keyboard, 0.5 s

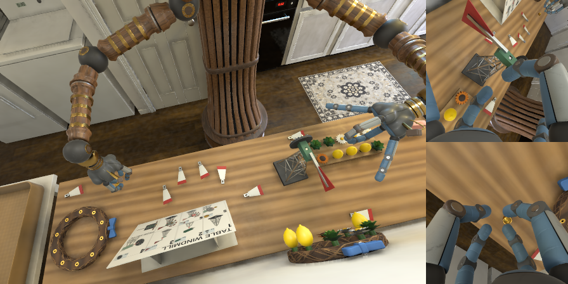R -509 848 268, 2 100 -5, -97 1 -23, 36, tips 0 -28 179, 28 0 179, 0 28 179, -28 0 179. L 411 642 319, -74 65 -20, -62 -76 -18, 30, tips 0 24 163, 146 0 158, 0 -25 163, -146 0 157. Base. Camera 1754, -8 88 46, 100 9 0

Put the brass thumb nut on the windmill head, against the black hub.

R> a59 f25 w1 i3 e2 j1 L> x1
